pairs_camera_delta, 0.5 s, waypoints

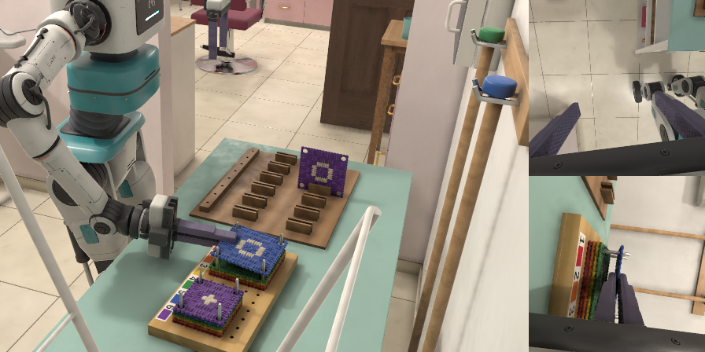R -72 132 1211, 98 18 -2, 15 -85 -50, 5. L -149 -408 1885, -6 88 48, -17 46 -87, 128. Base. Camera 775, 6 -88 -48

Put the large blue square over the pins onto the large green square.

R: position x=+0 y=+3 z=+2 rotation rx=+1.3 ry=-1.3 rz=+2.6 grip=+15 | base forward=+0 left=+0 turn_left=+0.0
